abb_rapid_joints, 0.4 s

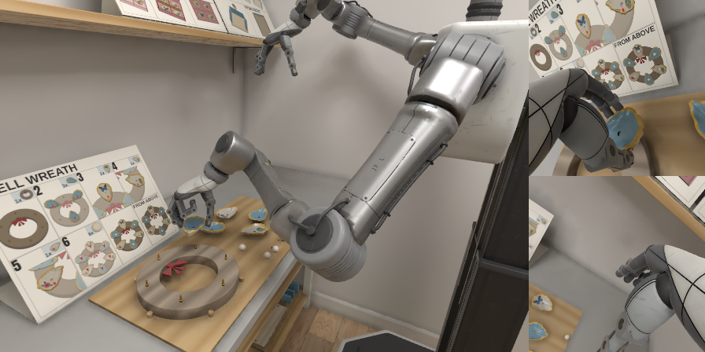R joints 103 42 -64 101 -106 95 -101, 563 16 1311, 0 0 -100, 100 0 0, 104, tips 9 -10 133, 25 112 135, 7 113 135, -11 113 131. L joints 18 40 -28 109 10 -88 68, 613 359 930, 0 0 -100, -86 -51 0, 55, tips 13 -14 134, 26 -87 136, 7 -85 135, -11 -47 60. Torso joints 844. Base. Camera 101 905 1336, 45 -82 -35, -87 -49 3
T_ROB_R: MoveAbsJ [102.8,41.9,-64.4,101.0,-105.8,94.7,-100.6], vmax, fine, tool0;
T_ROB_R: g_MoveTo 103.7;
T_ROB_R: Set_thumb [8.8,-10.0,133.1];
T_ROB_R: Set_index [24.9,112.2,134.9];
T_ROB_R: Set_middle [6.5,112.7,135.3];
T_ROB_R: Set_ring [-11.4,113.1,131.3];
T_ROB_L: MoveAbsJ [17.8,39.5,-28.2,109.3,9.6,-88.2,67.6], vmax, fine, tool0;
T_ROB_L: g_MoveTo 55.4;
T_ROB_L: Set_thumb [12.6,-14.0,134.1];
T_ROB_L: Set_index [26.2,-86.6,135.7];
T_ROB_L: Set_middle [7.0,-84.6,135.0];
T_ROB_L: Set_ring [-10.6,-47.0,60.0];
Set_torso [844.2];
Set_base [0.0,0.0,0.0];

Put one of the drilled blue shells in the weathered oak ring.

T_ROB_R: MoveAbsJ [102.8,41.9,-64.5,101.1,-105.9,94.6,-100.6], vmax, fine, tool0;
T_ROB_L: MoveAbsJ [16.4,41.4,-26.4,109.2,10.3,-87.3,67.3], vmax, fine, tool0;
T_ROB_L: g_MoveTo 40.6;
T_ROB_L: Set_thumb [12.6,-23.6,133.7];
T_ROB_L: Set_index [25.5,-81.1,135.0];
T_ROB_L: Set_middle [6.8,-81.5,134.5];
T_ROB_L: Set_ring [-10.6,-47.1,60.1];
Set_torso [845.1];
Set_base [0.2,0.1,0.0];
